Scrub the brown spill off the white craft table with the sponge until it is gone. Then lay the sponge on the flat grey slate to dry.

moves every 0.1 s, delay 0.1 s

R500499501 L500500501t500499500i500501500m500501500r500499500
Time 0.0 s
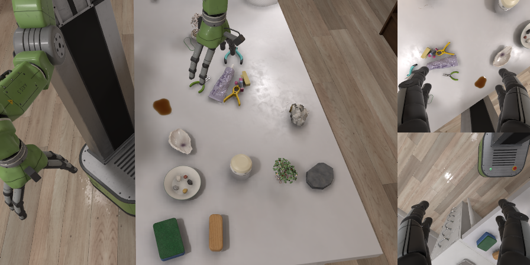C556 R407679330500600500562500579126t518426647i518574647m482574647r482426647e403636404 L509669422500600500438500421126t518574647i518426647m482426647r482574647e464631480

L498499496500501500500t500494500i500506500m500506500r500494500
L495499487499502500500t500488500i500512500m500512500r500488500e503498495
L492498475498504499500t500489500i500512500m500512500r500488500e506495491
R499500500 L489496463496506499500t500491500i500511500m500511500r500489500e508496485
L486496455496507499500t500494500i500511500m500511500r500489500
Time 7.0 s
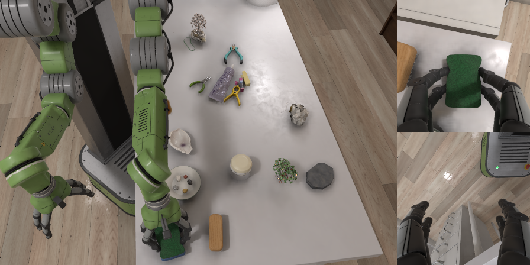C556 R406716330500600500562500579126t518426647i518574647m482574647r482426647e403673405 L479716310509595470404500472052t518534647i518465647m482465647r482535647e468646406

hold
hold
hold
Li500508498m500508498
Lt500495499r500492498
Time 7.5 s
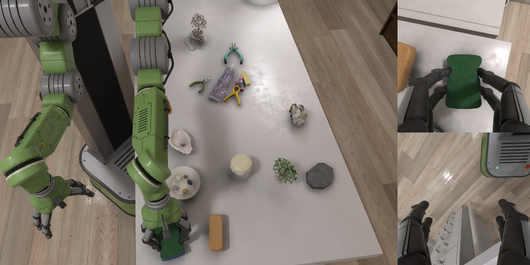C556 R406716330500600500562500579126t518426647i518574647m482574647r482426647e403673405 L479716310509595470404500472044t518530646i518470646m482470647r482530646e468646406

hold
L499497502i500507499
L499490502t500495499m500507499
L500481503r500493499
L500470509500495500500
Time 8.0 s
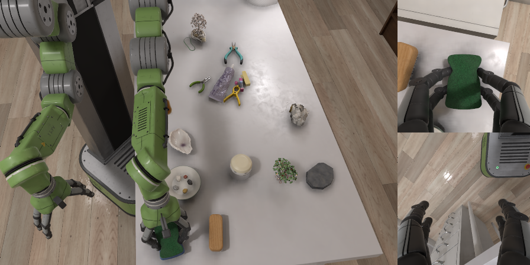C556 R406716330500600500562500579126t518426647i518574647m482574647r482426647e403673405 L478714311509595470404500472042t518530646i518472646m482471646r482529646e468647406

L498464517501490500500t500495499m500508499
L497465529500487500500r500492499
L496472540500485500500
L496484548501483500500t500495499
L495491551501482500500i500507498
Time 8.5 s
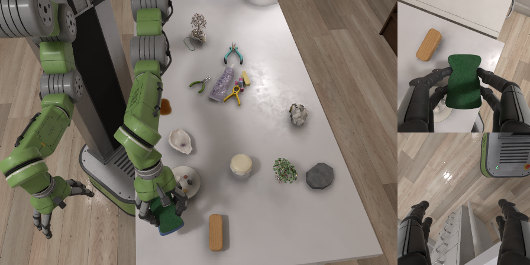C556 R406716330500600500562500579126t518426647i518574647m482574647r482426647e403673405 L477698324515595471412500453042t518529646i518472646m482472646r482529646e466654416

L495497553502482500500t500494499
L495499555502482500500
L494500556502483500500i500507499
L494501556502483500500
L495501555501483500500m500508498r500492498
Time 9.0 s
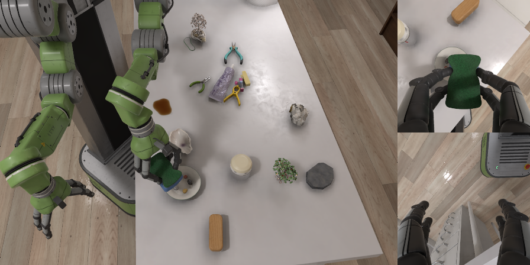C556 R406716330500600500562500579126t518426647i518574647m482574647r482426647e403673404 L474696353522595477431499428040t518528646i518472646m482472646r482529646e463665437

L495501555501483500500
L496500555502483500500
L495500555502483500500
L495501556502483500500
L495501556502483500500
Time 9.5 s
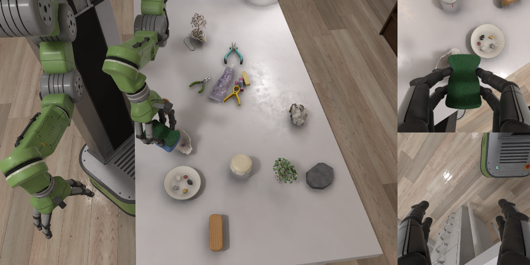C556 R406716330500600500562500579126t518426647i518574647m482574647r482426647e403673404 L471696382527595485455498411040t518528646i518472646m482472646r482528646e462669459

L495501555502483500500
L495502555502483500500
L496508554502482500500
Re500501500 L496514551502481500500e509493540
L497521544502483499500
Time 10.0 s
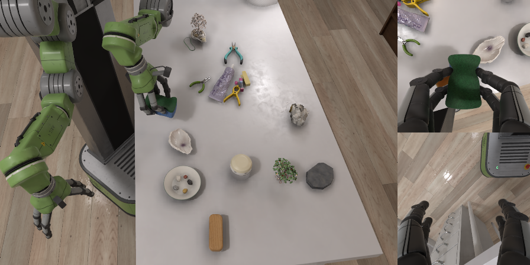C556 R406716330500600500562500579126t518426647i518574647m482574647r482426647e403673404 L468698411530595494485499401040t518528646i518472646m482472646r482528646e464667482

L497524535501485499500
L498523524501489500500
L499517515501493500500
L500510507501496500500
L500504503
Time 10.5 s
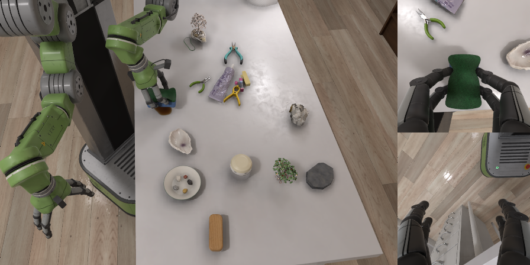C556 R406716330500600500562500579126t518426647i518574647m482574647r482426647e403673404 L467708425531595501506500400040t518528646i518472646m482472646r482528646e468670495

hold
hold
L500505500
L499510500
L499514500e500508501
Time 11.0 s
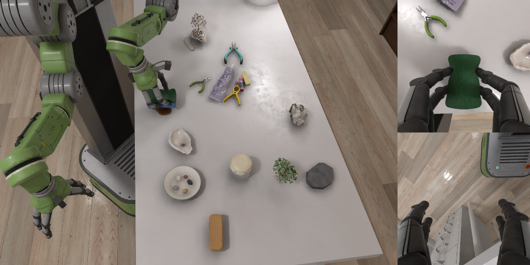C556 R406716330500600500562500579126t518426647i518574647m482574647r482426647e403673404 L467710425531595502507500400040t518528646i518472646m482472646r482528646e468671495

L499515500e500507501
L500514500
L502510499
L517506495
L530503493
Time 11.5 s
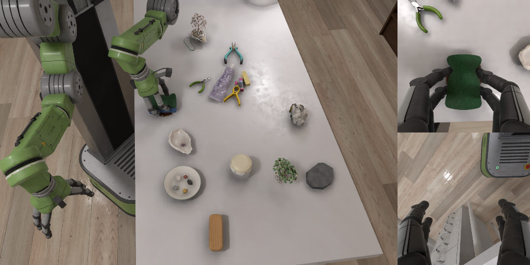C556 R406716330500600500562500579126t518426647i518574647m482574647r482426647e403674404 L467717425531595502507500400040t518528646i518472646m482472646r482528646e468675495

L524502506
L507501521r500493499
L485501524
L468501517
L460501503i500507499
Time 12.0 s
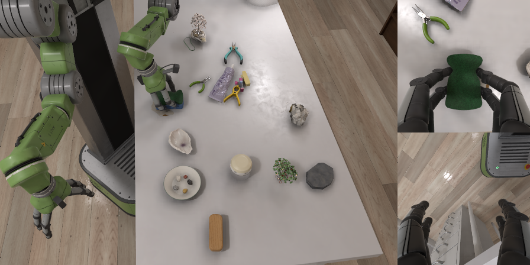C556 R407716330500600500562500579126t518426647i518574647m482574647r482426647e403674404 L470717430531595502507500400040t518528646i518472646m482473646r482528646e468675501

L461501489
L475501478
L494501474e488499478
L517501478i500508498e490501489
L533501486t500495499e494503500
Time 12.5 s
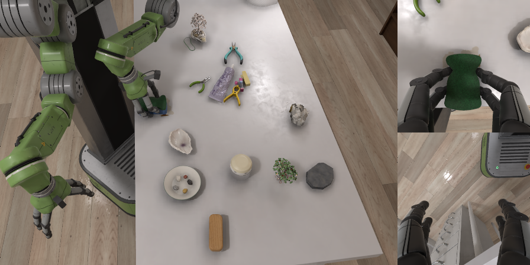C556 R406716330500600500562500579126t518426647i518574647m482574647r482426647e403674404 L459717421531595503507501400040t518528646i518472647m482472646r482527646e468674490

L540501500
L539501513
L525501523
L506502527
L484502524
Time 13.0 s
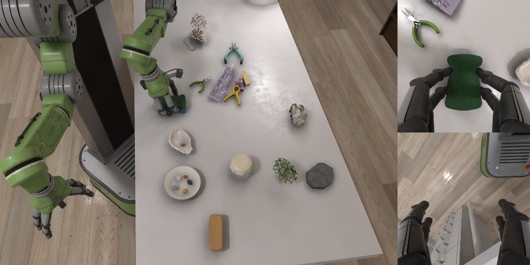C556 R406716330500600500562500579126t518426647i518574647m482574647r482426647e403674404 L475717425530595502507500400039t518528646i518473646m482473646r482527646e466675497

L468501517
L460501503
L462501489
L475501479
L494501475
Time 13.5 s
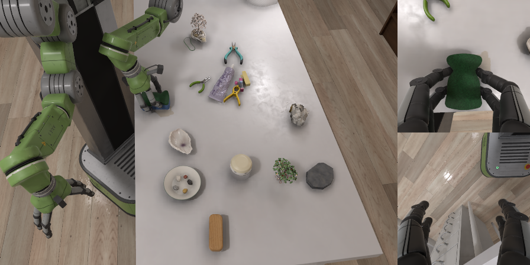C556 R407716330500600500562500579126t518426647i518574647m482574647r482426647e403674404 L460717428531595502507500400039t518528646i518473646m482473646r482528646e471673496

L516501478
L533501485
L541501499
L539501512
L524502523
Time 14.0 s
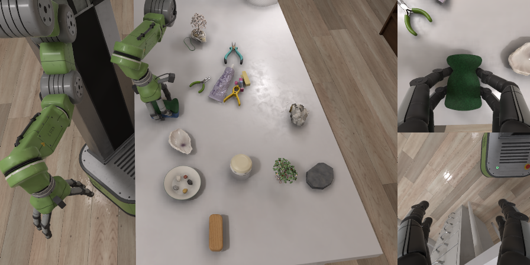C556 R406716330500600500562500579126t518426647i518574647m482574647r482426647e403674404 L471717420530595502507500400039t518528646i518473646m482473646r482527646e466675491

L506502528
L484501525r500493499
L468501517m500507499
L460501503
L462502490
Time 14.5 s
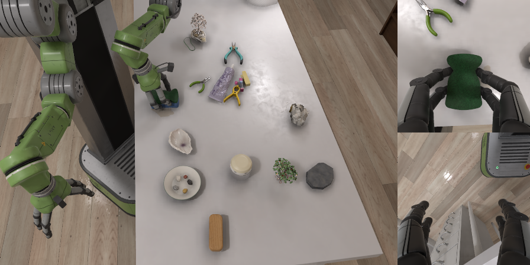C556 R407716330500600500562500579126t518426647i518574647m482574647r482426647e403674404 L466717430531595501506499400039t518528646i518473646m482473646r482528646e470673501

L476502479
L494502474
L516502477
L531500484
L529494493
